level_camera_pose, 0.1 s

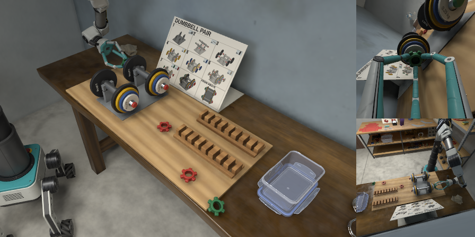R -256 702 1205, 70 14 -70, -16 99 3, 36, tips 0 -24 199, 21 12 199, -21 12 200. Base. Camera 797, 0 66 75, 100 0 0
R436676551570514430484599503036t500500500i500500500m500500500 B500500500

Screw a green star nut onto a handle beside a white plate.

R433676554569514429463591482037i501501500m499501500
